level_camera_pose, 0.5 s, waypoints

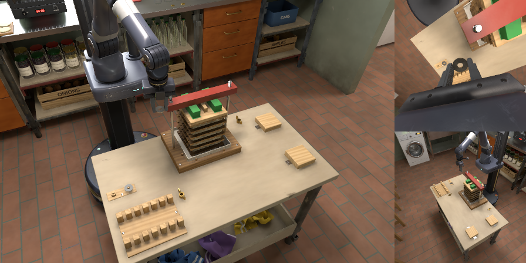R -132 715 855, -3 100 5, 97 2 23, 35. Base. Camera 1055, 1 70 71, 100 -1 0
R467679464497600505597502523035 B500500500

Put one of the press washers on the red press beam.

R476672481500600501591500541000
